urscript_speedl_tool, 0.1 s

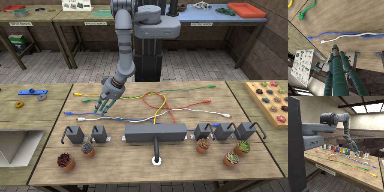R -238 631 489, -54 82 -19, 77 58 27, 28. Base. Camera 719, 0 72 69, 100 0 0

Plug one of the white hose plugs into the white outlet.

speedl(in_tool([0.050, -0.108, 0.117, -0.02, 0.42, 0.59]), a=5)
rq_move(198)
set_base([0.000, 0.000, 0.00])
